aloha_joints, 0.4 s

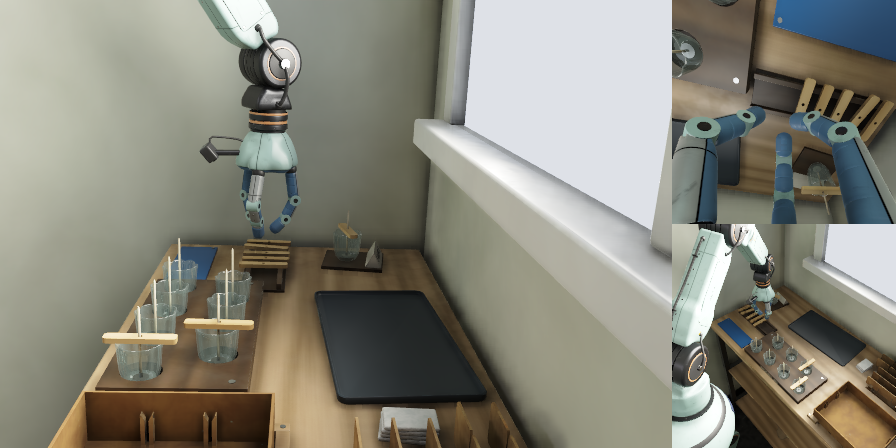R joints -27 35 101 -5 38 -43, 433 231 96, -1 0 -100, 28 96 -1, 24, tips 0 -30 147, 13 8 147, -13 7 147. Torso joints 282. Base. Camera 475 -847 390, 6 96 -26, 100 -6 4
[-0.469, 0.616, 1.769, -0.091, 0.657, -0.744, 0.17, 0.000, -0.030, 0.147, 0.013, 0.008, 0.147, -0.013, 0.007, 0.147, 0.282, 0.000, 0.000, 0.000]

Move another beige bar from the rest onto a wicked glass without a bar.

[-0.523, 0.717, 1.710, -0.114, 0.607, -0.960, 0.17, 0.000, -0.030, 0.147, 0.014, 0.008, 0.147, -0.013, 0.007, 0.147, 0.282, 0.000, 0.000, 0.000]
